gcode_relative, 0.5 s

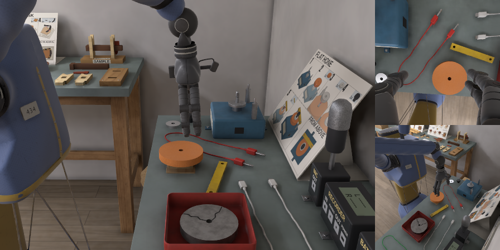R 632 -22 130, 9 3 -100, 15 -99 -2, 136, tips 0 -80 177, 15 78 178, -15 78 178. Base. Camera 773 -1031 538, -14 91 -39, 99 15 0

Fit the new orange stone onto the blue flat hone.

G91 G1 X-14.9 Y-31.7 Z-18.8 A-1.5 B3.8 C0.0 S136.7
